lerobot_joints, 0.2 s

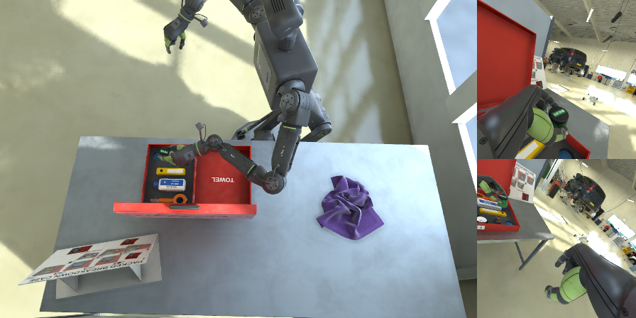R joints 65 76 -45 130 75 -69 33, 433 -248 1095, 17 7 -98, 91 36 19, 27, tips 15 17 125, 15 76 125, 7 43 74, -10 40 66, -21 39 59. L joints 40 50 -60 113 -20 -56 139, 588 187 983, 74 -50 -45, -66 -68 -33, 26, tips 16 -18 124, 15 -72 125, 7 -45 63, -10 -42 56, -22 -42 51. Torso joints 431. Base. Camera 468 828 2278, -12 -38 -92, -96 28 2
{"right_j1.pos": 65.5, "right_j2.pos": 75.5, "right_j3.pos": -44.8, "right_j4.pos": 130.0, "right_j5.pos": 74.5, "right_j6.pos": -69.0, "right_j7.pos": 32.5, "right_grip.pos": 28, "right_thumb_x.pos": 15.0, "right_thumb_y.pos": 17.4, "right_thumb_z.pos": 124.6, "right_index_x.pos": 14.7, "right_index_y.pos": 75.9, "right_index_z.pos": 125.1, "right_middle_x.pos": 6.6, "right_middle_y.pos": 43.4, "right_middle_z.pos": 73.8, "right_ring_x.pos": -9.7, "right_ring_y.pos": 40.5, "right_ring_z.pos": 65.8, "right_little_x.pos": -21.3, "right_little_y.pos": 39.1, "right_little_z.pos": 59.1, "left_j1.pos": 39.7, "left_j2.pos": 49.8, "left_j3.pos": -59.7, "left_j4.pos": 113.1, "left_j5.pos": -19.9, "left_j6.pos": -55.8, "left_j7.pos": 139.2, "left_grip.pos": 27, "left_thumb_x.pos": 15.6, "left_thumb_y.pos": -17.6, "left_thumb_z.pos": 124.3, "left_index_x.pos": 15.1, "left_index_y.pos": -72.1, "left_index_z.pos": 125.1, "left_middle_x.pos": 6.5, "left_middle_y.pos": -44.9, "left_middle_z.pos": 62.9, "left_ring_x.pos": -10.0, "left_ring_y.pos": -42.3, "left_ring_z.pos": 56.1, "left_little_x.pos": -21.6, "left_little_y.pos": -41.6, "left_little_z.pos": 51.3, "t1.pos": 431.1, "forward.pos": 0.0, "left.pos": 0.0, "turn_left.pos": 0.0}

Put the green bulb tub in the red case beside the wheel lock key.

{"right_j1.pos": 65.4, "right_j2.pos": 75.6, "right_j3.pos": -44.8, "right_j4.pos": 130.0, "right_j5.pos": 74.6, "right_j6.pos": -68.9, "right_j7.pos": 32.5, "right_grip.pos": 28, "right_thumb_x.pos": 15.1, "right_thumb_y.pos": 17.7, "right_thumb_z.pos": 124.1, "right_index_x.pos": 14.7, "right_index_y.pos": 75.9, "right_index_z.pos": 125.1, "right_middle_x.pos": 6.6, "right_middle_y.pos": 43.5, "right_middle_z.pos": 73.9, "right_ring_x.pos": -9.8, "right_ring_y.pos": 40.4, "right_ring_z.pos": 65.7, "right_little_x.pos": -21.1, "right_little_y.pos": 39.1, "right_little_z.pos": 59.2, "left_j1.pos": 44.2, "left_j2.pos": 43.0, "left_j3.pos": -63.7, "left_j4.pos": 106.3, "left_j5.pos": -15.2, "left_j6.pos": -54.0, "left_j7.pos": 132.6, "left_grip.pos": 11, "left_thumb_x.pos": 16.2, "left_thumb_y.pos": -31.9, "left_thumb_z.pos": 121.3, "left_index_x.pos": 17.3, "left_index_y.pos": -58.0, "left_index_z.pos": 122.1, "left_middle_x.pos": 6.6, "left_middle_y.pos": -44.9, "left_middle_z.pos": 62.8, "left_ring_x.pos": -10.5, "left_ring_y.pos": -41.8, "left_ring_z.pos": 56.6, "left_little_x.pos": -21.2, "left_little_y.pos": -41.6, "left_little_z.pos": 51.2, "t1.pos": 431.3, "forward.pos": 0.1, "left.pos": -0.1, "turn_left.pos": 0.0}
